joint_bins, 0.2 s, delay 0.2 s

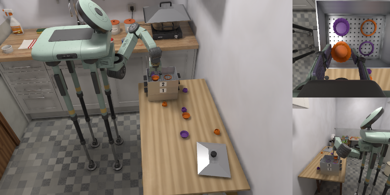R joints -66 116 66 136 59 100 15, 508 -6 318, 0 24 -97, 100 1 0, 56. Torso joints 601. Base. Camera 422 -1357 1311, 1 75 -66, 100 -5 -4

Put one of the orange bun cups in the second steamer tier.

129 125 136 132 135 124 125 114 128 128 128 128
